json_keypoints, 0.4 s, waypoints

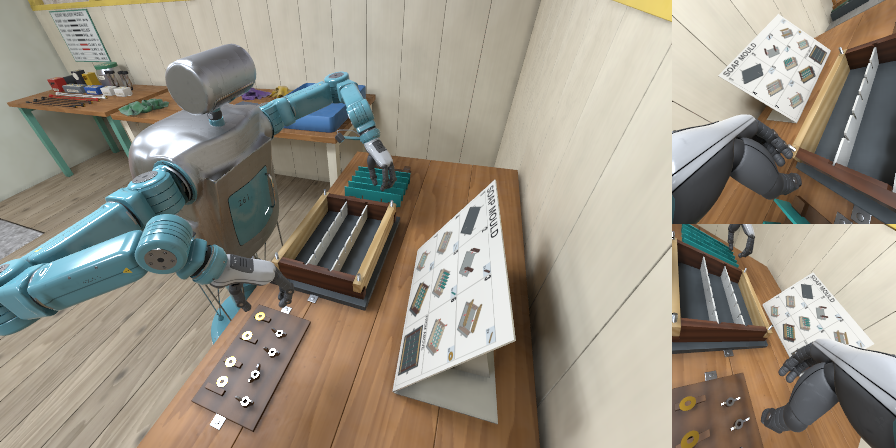R 424 -345 172, 0 0 -100, 82 57 0, 52, tips 15 13 124, 21 80 125, 4 80 125. L 505 194 132, 0 -3 -100, -87 49 -1, 23, tips 15 -28 124, 21 -66 126, 4 -66 125. Base. Camera 726 -630 660, -33 71 -63, 93 37 -7
{"right": {"points": [423.8, -345.2, 291.9, 394.5, -365.7, 171.9, 453.4, -324.6, 171.9], "thumb": [14.5, 13.3, 124.0], "index": [21.2, 80.0, 125.2], "middle": [3.9, 80.3, 125.2]}, "left": {"points": [505.1, 197.5, 251.8, 486.5, 204.7, 131.5, 523.9, 183.7, 132.1], "thumb": [14.9, -27.8, 124.3], "index": [21.3, -65.9, 125.5], "middle": [3.7, -65.5, 125.3]}, "base": [0.0, 0.0, 0.000]}

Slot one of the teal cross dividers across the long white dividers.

{"right": {"points": [423.9, -345.4, 292.1, 394.5, -366.0, 172.1, 453.5, -324.8, 172.1], "thumb": [14.7, 13.3, 124.0], "index": [21.1, 79.8, 125.1], "middle": [3.9, 80.3, 125.3]}, "left": {"points": [560.2, 329.1, 252.0, 551.0, 341.7, 131.1, 573.7, 305.2, 133.2], "thumb": [15.0, -27.6, 124.3], "index": [21.3, -66.3, 125.7], "middle": [3.7, -65.3, 125.5]}, "base": [0.0, -0.1, 0.000]}
